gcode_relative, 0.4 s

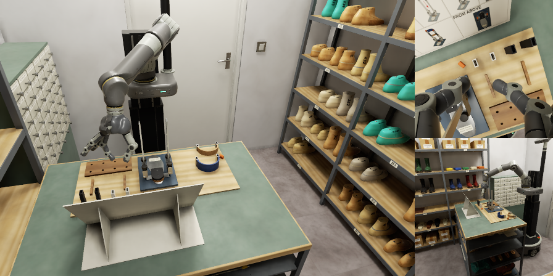R 706 -160 217, 21 -8 -97, -41 -91 -1, 35, tips 0 -34 176, 30 123 158, 0 25 177, -30 122 160. Base. Camera 1594 -71 858, -80 25 -55, 27 96 4

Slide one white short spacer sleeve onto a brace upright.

G91 G1 X15.6 Y6.4 Z-29.2 A3.7 B8.0 C-29.7 S36.7
M100 (thumb) 0.0 -1.5 1.0
M100 (index) 0.0 3.1 -2.6
M100 (middle) 0.0 8.9 1.6
M100 (ring) 0.0 1.6 -1.8
